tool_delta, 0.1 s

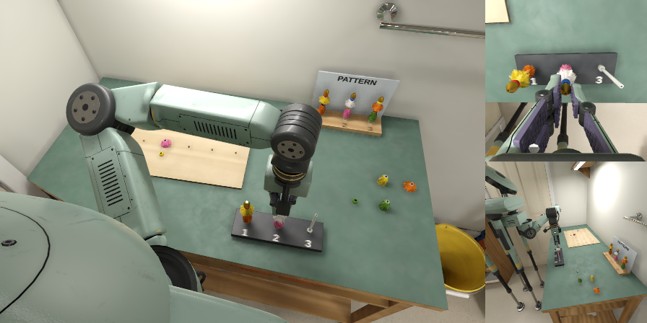R 75 595 298, 0 100 0, 98 0 -22, 13. Base. Camera 738, -2 82 57, 100 2 0

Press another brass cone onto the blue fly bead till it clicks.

R500500505500500500487 B500500500
